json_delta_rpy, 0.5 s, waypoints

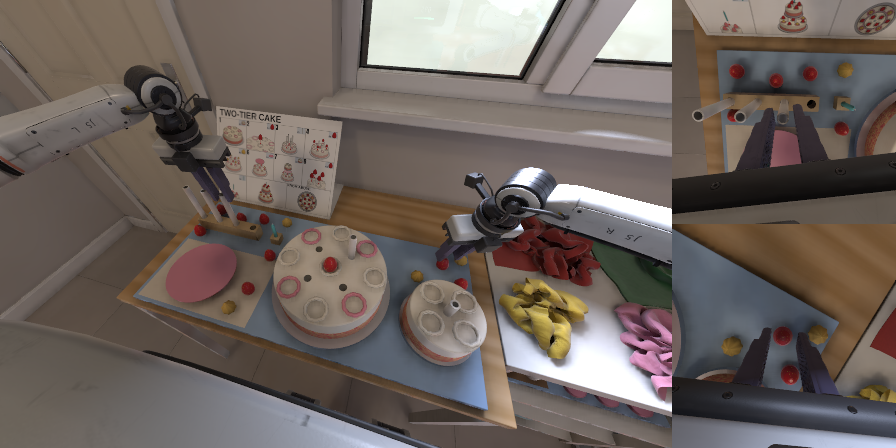R 531 -176 72, 20 7 -98, 34 -94 0, 36. L 495 419 167, 14 2 -99, 16 -99 0, 26. Base. Camera 146 20 554, 64 17 -75, 26 -97 0

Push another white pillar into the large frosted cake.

{"right": {"position": {"x": 0.0, "y": 0.1, "z": -0.2}}, "left": {"position": {"x": -0.2, "y": 1.0, "z": -14.3}, "rotation": {"roll": -0.2, "pitch": -0.1, "yaw": 0.0}, "grip": 0.00}, "base": {"forward": 0.1, "left": 0.0, "turn_left": 0.0}}
